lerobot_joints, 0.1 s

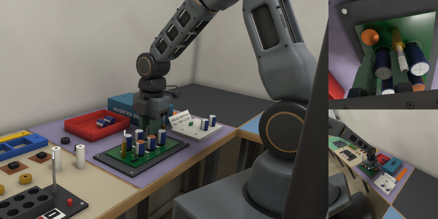R joints -12 20 118 -1 41 85, 445 78 49, 1 -1 -100, -96 -29 0, 24. Torso joints 421. Base. Camera -208 537 378, 75 -58 -32, -59 -80 7
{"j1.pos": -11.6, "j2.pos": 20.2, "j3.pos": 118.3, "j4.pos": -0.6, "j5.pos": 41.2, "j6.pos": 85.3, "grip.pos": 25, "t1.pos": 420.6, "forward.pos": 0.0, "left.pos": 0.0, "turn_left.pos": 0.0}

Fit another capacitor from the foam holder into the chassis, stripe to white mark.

{"j1.pos": -11.6, "j2.pos": 20.1, "j3.pos": 118.3, "j4.pos": -0.6, "j5.pos": 41.5, "j6.pos": 85.3, "grip.pos": 41, "t1.pos": 421.3, "forward.pos": 0.0, "left.pos": 0.0, "turn_left.pos": 0.0}
